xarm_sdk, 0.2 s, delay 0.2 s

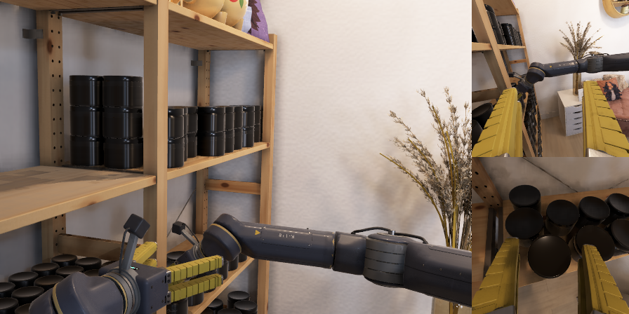R 924 -18 1093, 72 17 -67, 22 -97 0, 101. L 586 161 1288, 37 -93 0, -93 -37 0, 104. Camera -63 588 1559, 77 -63 -12, -63 -78 2
right.set_servo_cartesian([924.0, -17.9, 1092.7, -179.8, -48.0, 12.8])
right.set_gripper_position(776)
left.set_servo_cartesian([585.6, 160.7, 1287.7, 14.3, -89.8, 97.5])
left.set_gripper_position(802)

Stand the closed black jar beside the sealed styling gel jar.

right.set_servo_cartesian([863.5, -31.2, 1128.3, -179.8, -48.0, 12.8])
right.set_gripper_position(774)
left.set_gripper_position(801)
